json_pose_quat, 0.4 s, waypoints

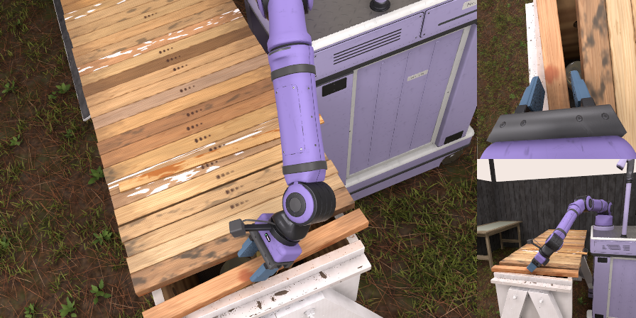R 652 727 339, 67 4 -74, 7 -100 1, 48. Camera 700 1131 1281, -9 -57 -82, -93 35 -14
{"arm": {"position": [0.652, 0.727, 0.339], "rotation": [0.010, -0.931, -0.034, -0.363], "gripper": 0.048}}

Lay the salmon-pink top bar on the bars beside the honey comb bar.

{"arm": {"position": [0.652, 0.726, 0.328]}}
